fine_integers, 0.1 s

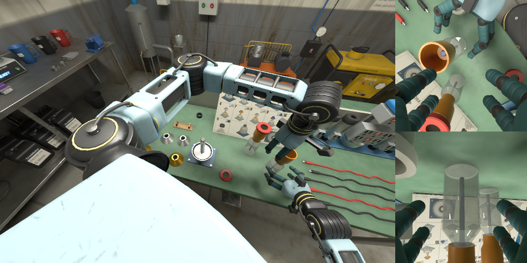R 490 -43 86, 58 59 -56, -72 70 -1, 82, tips 19 -49 131, 19 49 131, -19 49 131, -19 -49 131. L 467 18 234, 16 -8 -98, -97 16 -17, 56, tips 18 36 131, 19 -36 131, -19 -36 131, -19 36 131. Base. Camera 105 53 637, 41 43 -80, 73 -69 0
48956,-4297,8564,-8568,20210,4489,8238,1873,-4947,13125,1857,4911,13071,-1857,4914,13136,-1857,-4876,13135,46717,1841,23447,-19667,23378,-2501,5599,1845,3586,13076,1857,-3633,13125,-1857,-3636,13095,-1857,3607,13126,0,0,0

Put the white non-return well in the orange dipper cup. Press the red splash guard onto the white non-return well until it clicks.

47470,-7293,10651,-8593,21131,4115,8283,1871,-4953,13120,1857,4948,13067,-1857,4996,13117,-1857,-4992,13118,42349,5109,23836,-19303,22915,-4245,5630,1849,3566,13074,1857,-3711,13120,-1857,-3668,13096,-1857,3596,13123,0,-1,0
